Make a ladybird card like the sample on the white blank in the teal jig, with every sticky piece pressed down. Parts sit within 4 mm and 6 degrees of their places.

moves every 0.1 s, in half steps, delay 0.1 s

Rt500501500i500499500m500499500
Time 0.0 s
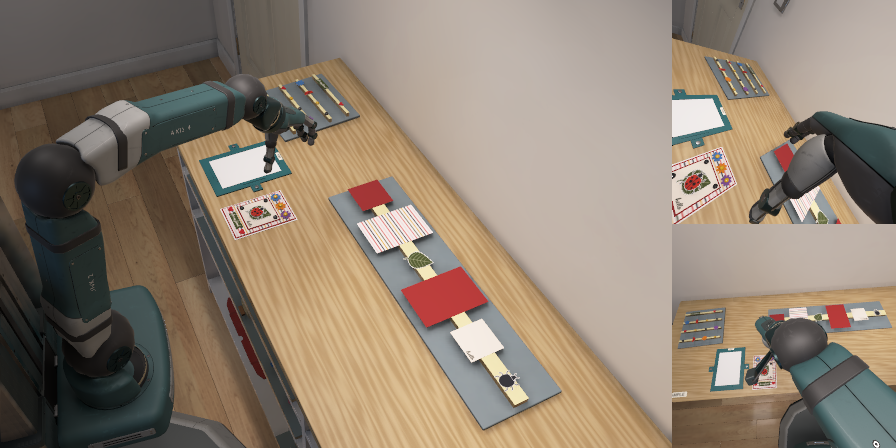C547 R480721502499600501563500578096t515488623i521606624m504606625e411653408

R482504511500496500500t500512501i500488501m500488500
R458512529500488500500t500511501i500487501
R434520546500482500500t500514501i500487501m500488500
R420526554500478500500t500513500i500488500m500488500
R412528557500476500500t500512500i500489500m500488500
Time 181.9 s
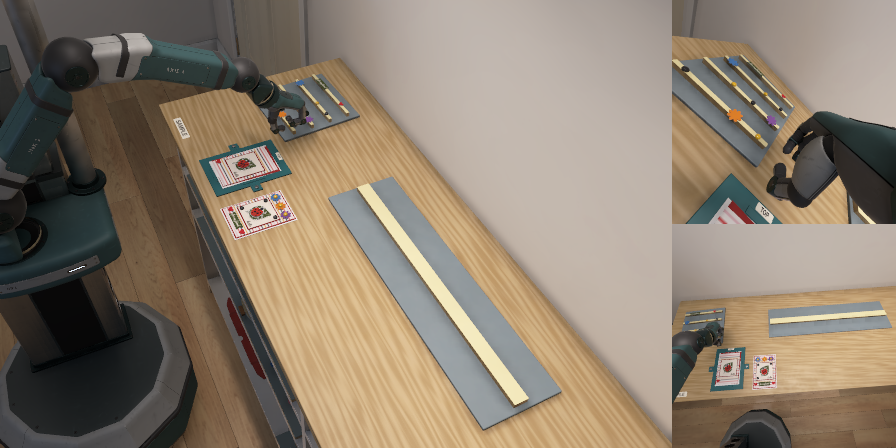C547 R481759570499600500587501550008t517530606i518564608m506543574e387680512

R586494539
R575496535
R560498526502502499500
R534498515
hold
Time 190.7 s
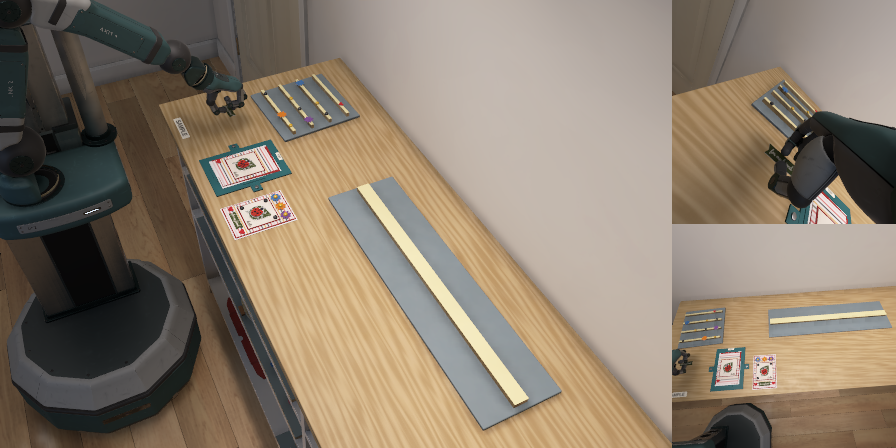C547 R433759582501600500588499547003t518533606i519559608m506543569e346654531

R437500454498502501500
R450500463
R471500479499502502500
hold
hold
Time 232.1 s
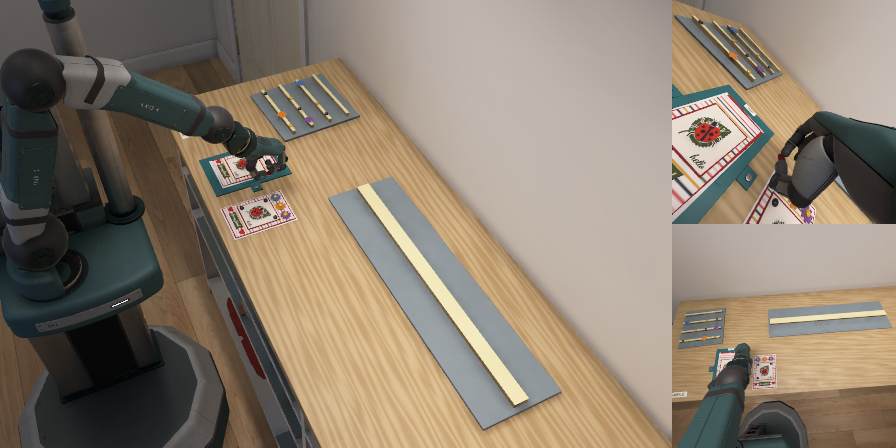C547 R462760525500600500585500553001t517534606i518557608m506544568e377655467

R435494456501502502500
R449496467
R472498481
R491500492
hold
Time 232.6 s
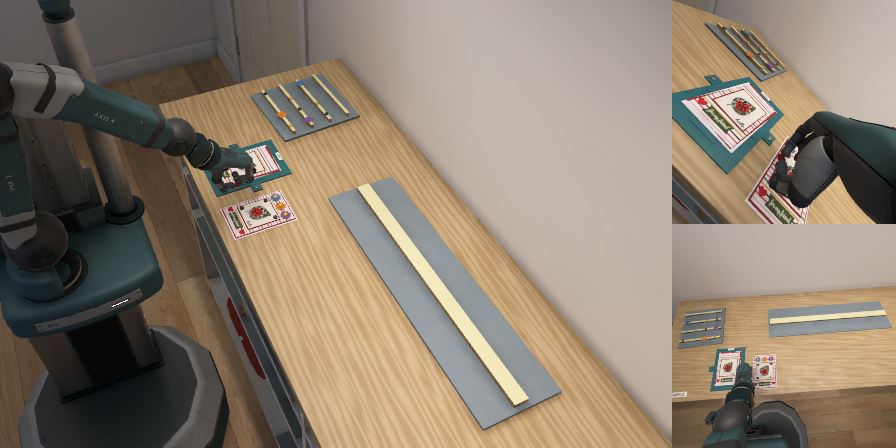C547 R448759516500600500585500552001t517534606i518557608m506544568e366653461

hold
B499500500
B490500500
B475500499
B462500499
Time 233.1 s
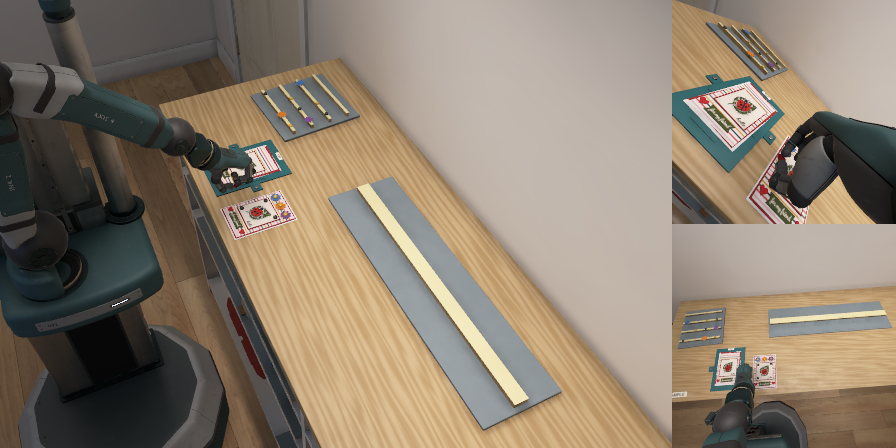C547 R448759518499600500585500552001t517534606i518557608m506544568e364653465

B458500499
B465500499
R501498498500500500500 B481500499
hold
hold
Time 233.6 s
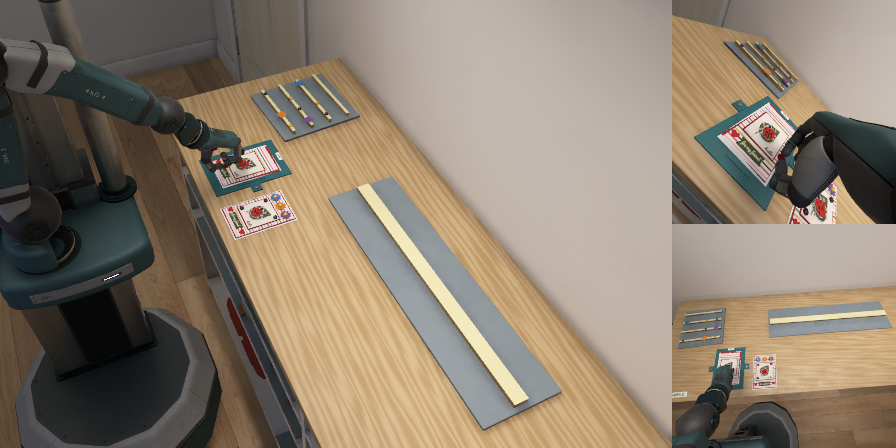C547 R441759533500600500586500552001t517534606i518557608m506544568e358653478

hold
hold
hold
R502520499
R504538499
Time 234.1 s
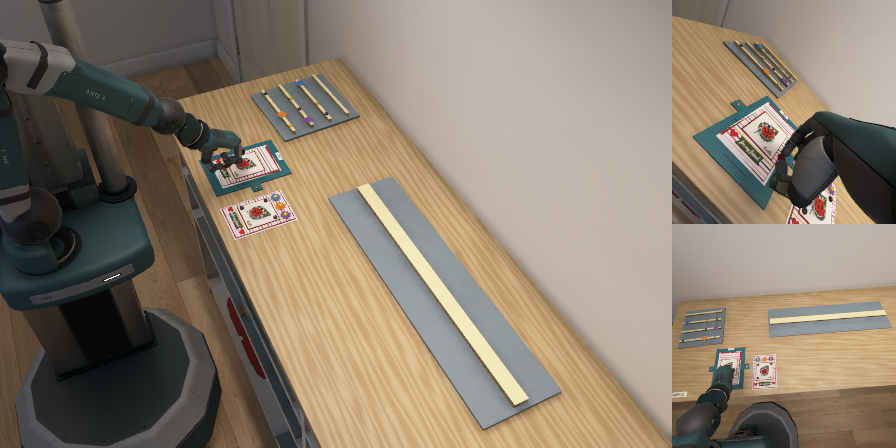C547 R441759532500600500586500552001t517534606i518557608m506544568e359653478

R504540499
R502532499
R500526500
R502520499
R500512500
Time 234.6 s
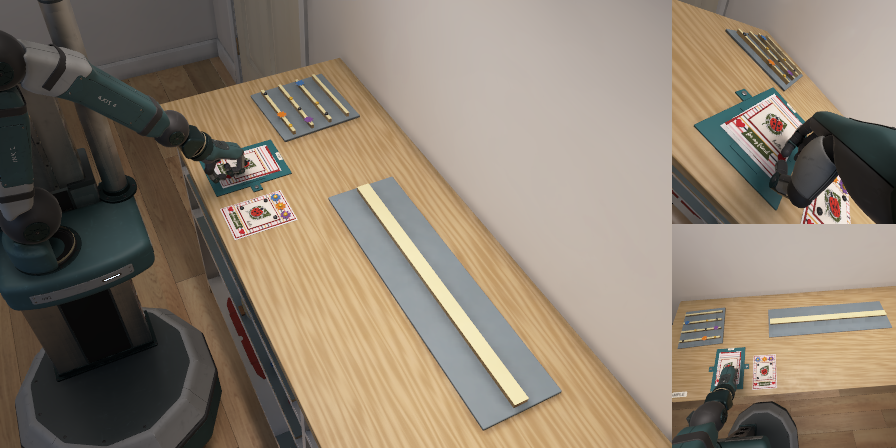C547 R442768532500600500586501552001t517534606i518557608m506544568e366654482

hold
Rt500501500i500499500
Rt500499500i500501500
Rt500497500i500503500
hold
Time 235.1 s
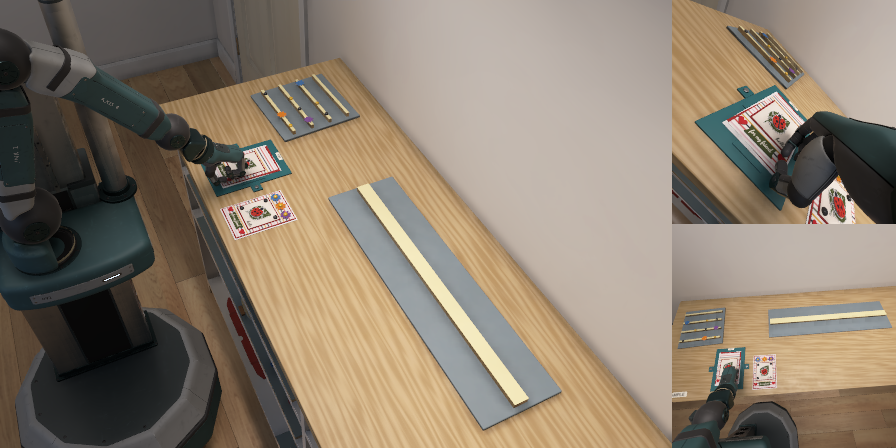C547 R442769532500600500586500552003t517533606i518558608m506544568e366654482

Rt500499500i499503500m500500502
Rm500500504
Rm500499504
Ri500501500m500499503
R500498500m500500502
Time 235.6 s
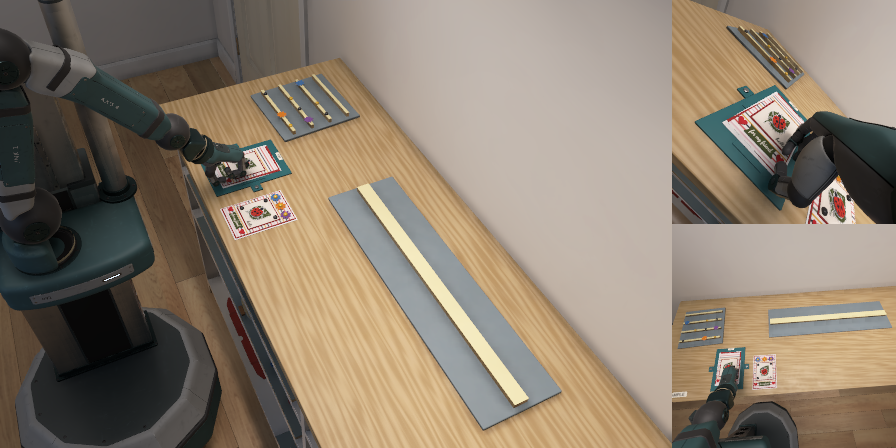C547 R442769532500600500586500552005t517532606i518562608m506543572e366654482

R500496500m500501502
hold
Rm500500501
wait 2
R499498498t500501500i500499500
R497498497t500502499i500498499m500500498
R496500495502502499500t501500500i500499500m500500501
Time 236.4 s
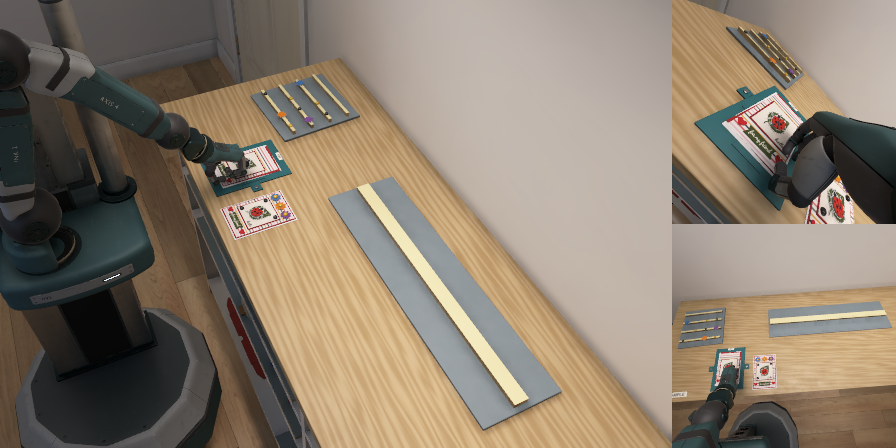C547 R442769532500600500586500552005t517533606i518562608m506543574e365654482

R495500497t500501499i500498499m500500499
R495500497500500500500t500503501i500496501m500500501
R495500497i501495500
R497506497t500503501i501495500
R498510499t500502500i501495500
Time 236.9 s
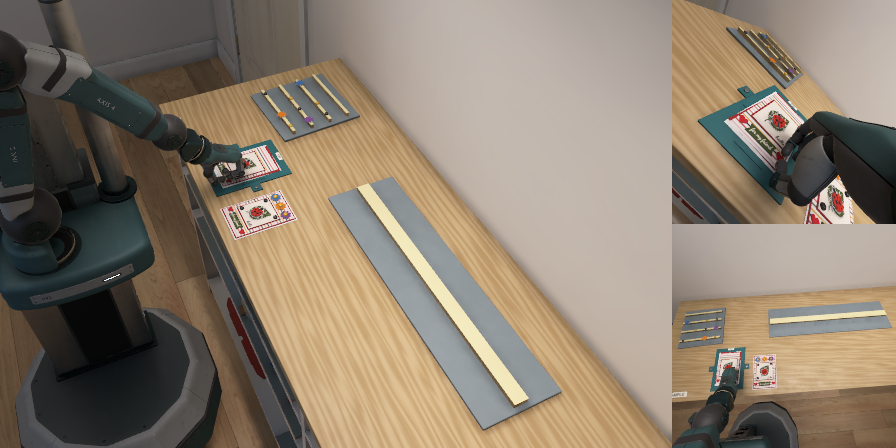C547 R440769531500600500586500551000t517536606i519557608m506543574e365654481

R500510500t500502500i500495500
R500508500t500502500i500495500
Rt500502500i500497500
Rt500499500i499505501
R495506497i499507501
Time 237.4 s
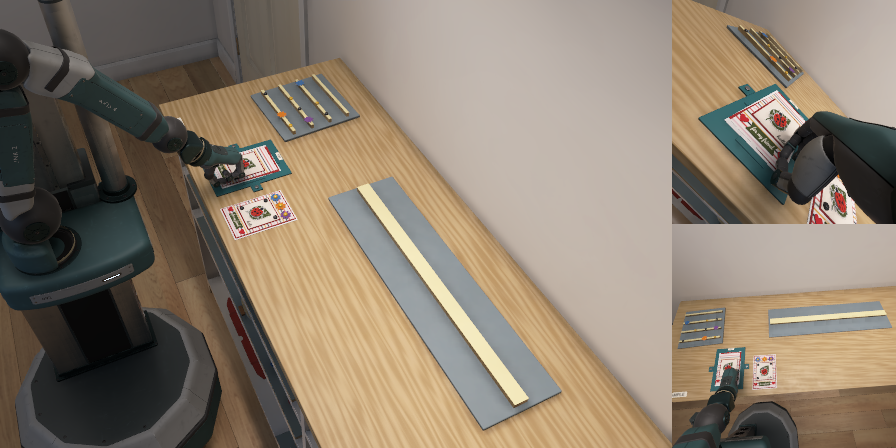C547 R441770531500600500586500551000t518538607i519552607m506543574e365654482

R495506497i499507501
R497506497i499506502
Ri499506503
hold
hold
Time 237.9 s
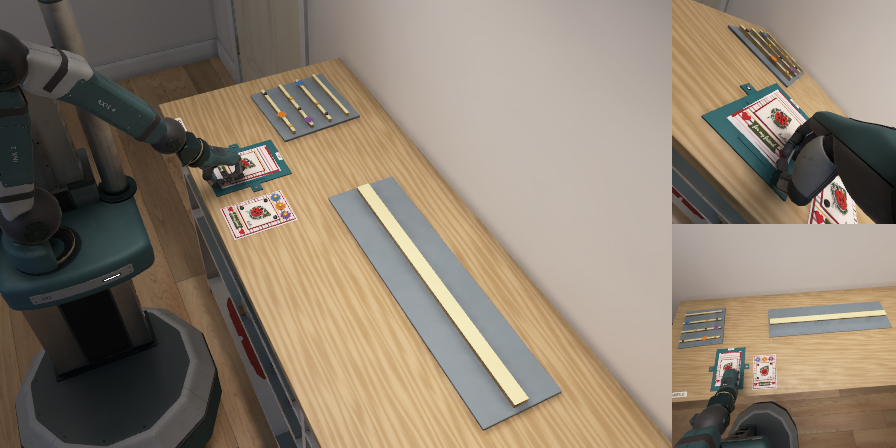C547 R440770531500600500586499551000t518537606i519556606m506543574e365654481

R500496500t500498500i498507504
R502484501i498508504
R516462506498500501500t500498500
R534446511t500493500i499505500
R564458521500504500500t500491500i500505498
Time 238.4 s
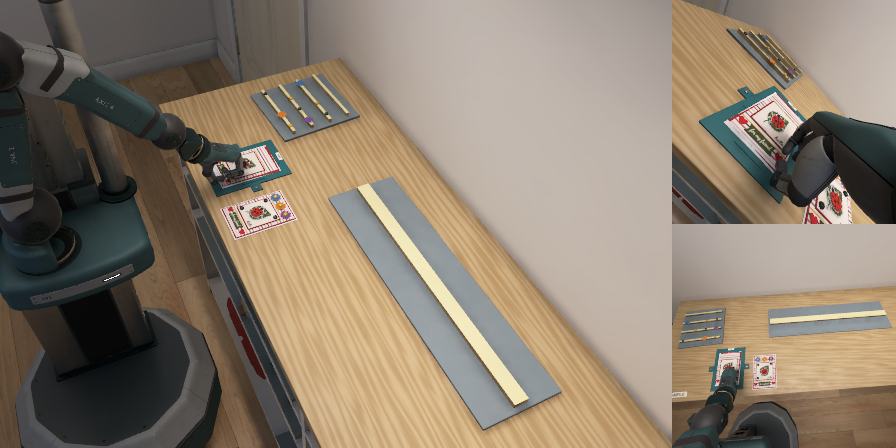C547 R442765532500600500586500551003t517535606i517564610m506543574e363653480

R591482532t500491501
R602494537500504500500
R604496536500504500500t500498500
R604496534501504498500
R604496536501504498500
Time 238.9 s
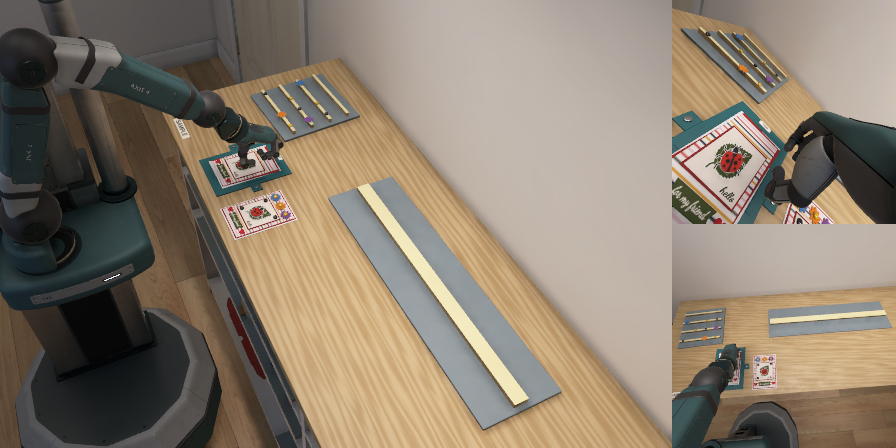C547 R466760540499600499588501548015t517526607i517569608m506543574e381659489

R604496536501504498500
R604496536
R606496534501502498500
R606496536501502498500
R604496536501502498500
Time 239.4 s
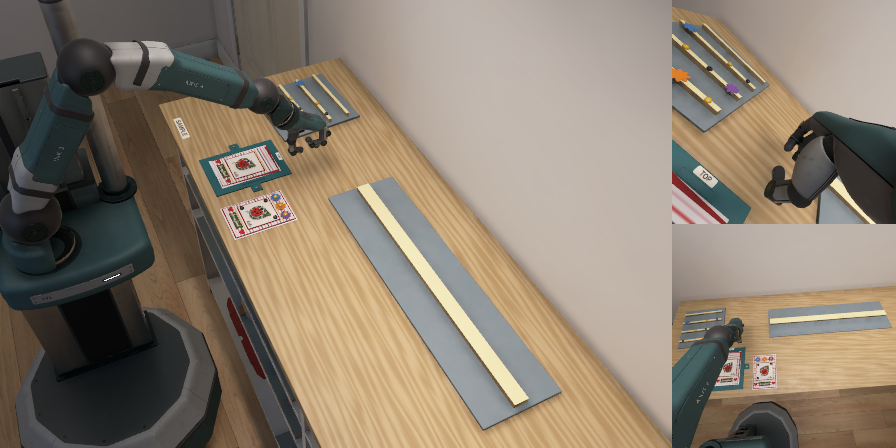C547 R494759550500600500589500546015t517526607i517569608m506543574e401671498

R602496537501502498500
R602496535501502498500
R599496534501502498500
R586496529501502498500
R565498523
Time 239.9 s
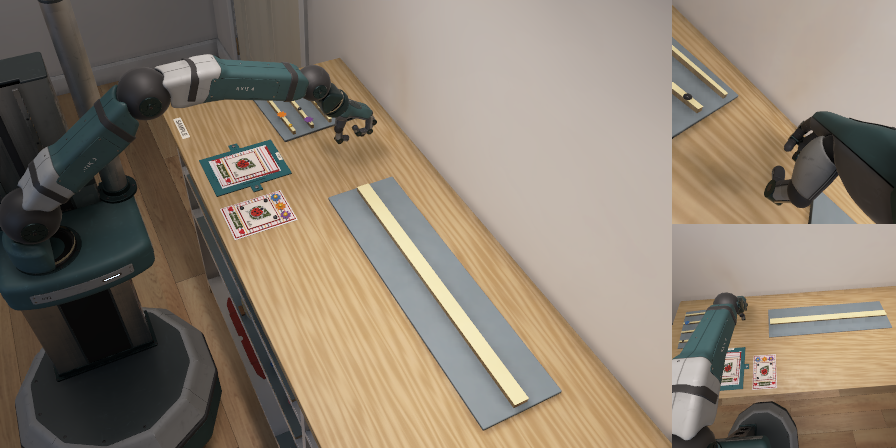C547 R521758560500600500590500544015t517526607i517569608m506543574e419695506

R537498512
hold
hold
hold
B501500500
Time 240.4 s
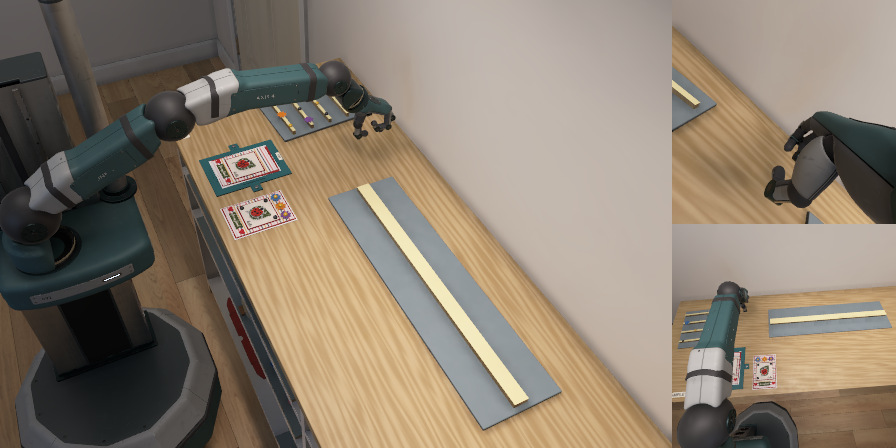C547 R527758562501600500590499544015t517526607i517569608m506543574e423702508

B507500502
B516500504
B520500505
B514500504
B505500508
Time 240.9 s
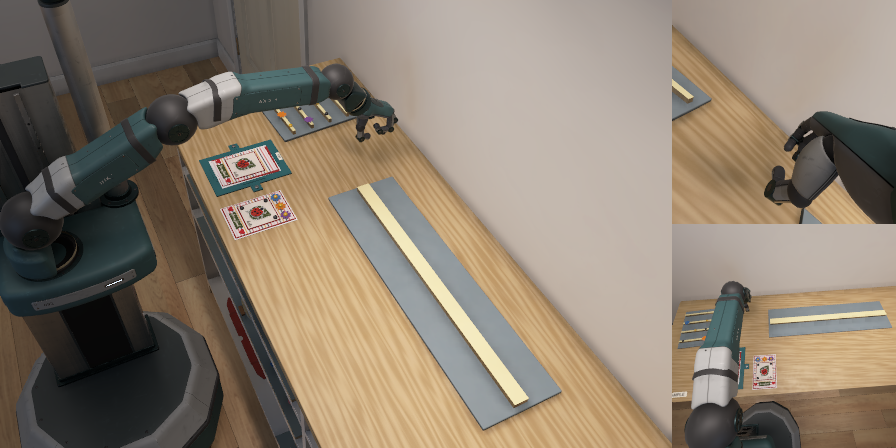C547 R530758558501600500590499544015t517526607i517569608m506543574e425702502

B499500520
R499500502 B499500536
R499500502 B500500551
B500500562
B500500569
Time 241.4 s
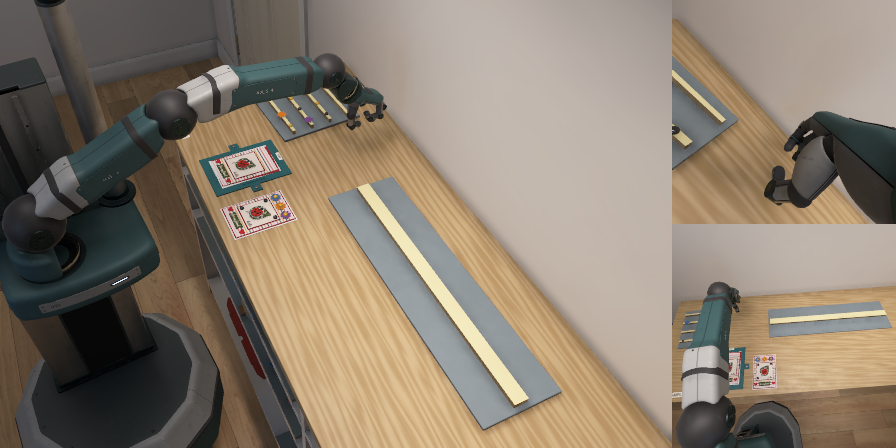C547 R519758579501600500584499555015t517526607i517569608m506543574e421702513

R499498502 B500500570
B500500567
R500500500 B500500560
R499500498 B500500549
B500500534
